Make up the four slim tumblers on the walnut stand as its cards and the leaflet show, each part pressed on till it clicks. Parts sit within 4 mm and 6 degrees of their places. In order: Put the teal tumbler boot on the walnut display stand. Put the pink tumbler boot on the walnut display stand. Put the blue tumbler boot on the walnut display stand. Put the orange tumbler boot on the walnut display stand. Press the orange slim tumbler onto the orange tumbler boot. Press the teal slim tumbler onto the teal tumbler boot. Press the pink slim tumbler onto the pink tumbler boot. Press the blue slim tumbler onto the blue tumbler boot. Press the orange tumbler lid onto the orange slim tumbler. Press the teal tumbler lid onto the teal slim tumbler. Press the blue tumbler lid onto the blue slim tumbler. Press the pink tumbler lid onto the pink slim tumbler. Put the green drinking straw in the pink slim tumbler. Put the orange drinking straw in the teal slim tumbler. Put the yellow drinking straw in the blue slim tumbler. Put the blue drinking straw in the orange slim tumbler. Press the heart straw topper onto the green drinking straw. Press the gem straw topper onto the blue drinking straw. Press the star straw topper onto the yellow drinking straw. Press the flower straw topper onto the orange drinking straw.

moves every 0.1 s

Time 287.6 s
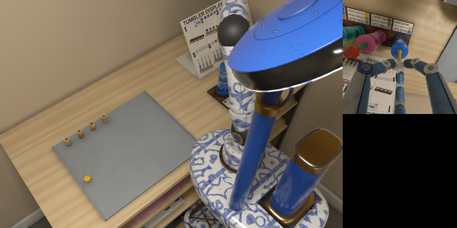C552 R555741521500600500407500463021t500480646i515508645m484509645e541655444

R499517499
R500514499
R500512500
R500511500
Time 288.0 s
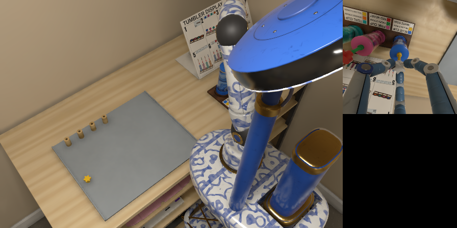C552 R555746520500600500407500463021t500480646i515508645m484509645e541656445

R500513500
R500512500t500522489i474485482m524486484
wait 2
R499506501t500511495i487492493m513492494
R499501500t500499500i500499500m500499500
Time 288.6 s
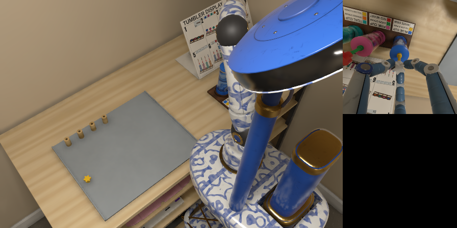C552 R555747520500600501407500463021t500480645i514509645m485510644e541656445

R499500500i501500500m499500500
R500501500t500499500i501500500m499500500
Rt500499500i501500500m499500500
R500499500t500498500i502501500m498501500
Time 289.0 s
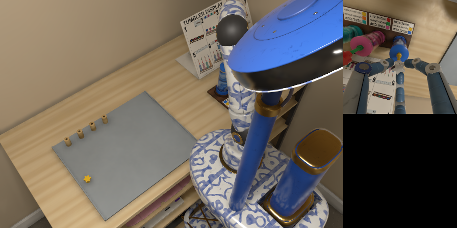C552 R555747520500600500407500463025t500477646i516510645m483510645e541656445

R500491500
R499483500
R496480497i503502501m498501501e501496491
R491483492500499500500t500499500i504502501m497501501e501495488
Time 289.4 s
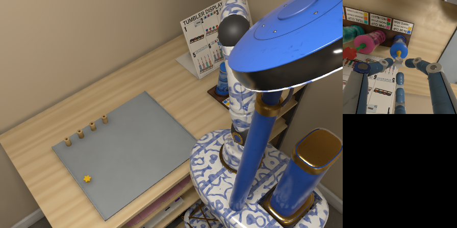C552 R555741520500600500407500463029t500476646i518511645m481511645e542655443

R481490484500498500500t500498501i504502501m497501502
R472498476499498500500m497501501
R465504470499497500500i502501501m498501501
R460508467500497500500t500499500
